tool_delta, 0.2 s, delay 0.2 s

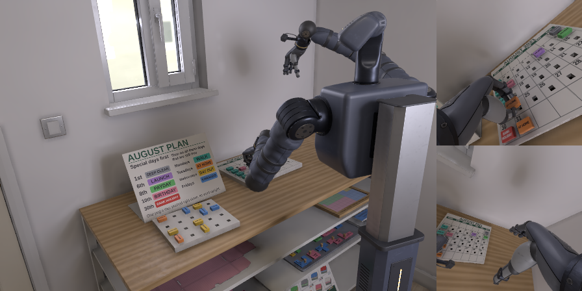R 334 229 1572, 0 100 0, -29 0 96, 96, tips 15 -12 123, 21 106 124, 4 106 125, -13 107 122, -28 104 102. L 136 674 1520, -4 100 5, 58 7 -81, 18, tips 15 -31 124, 24 -64 125, 6 -63 126, -10 -43 57, -22 -42 52. Base. Camera 745, -2 34 94, 100 6 0

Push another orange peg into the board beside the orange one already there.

R500500500 L499501506500500503485t501491498i499504499m500505498r500500499l500500499
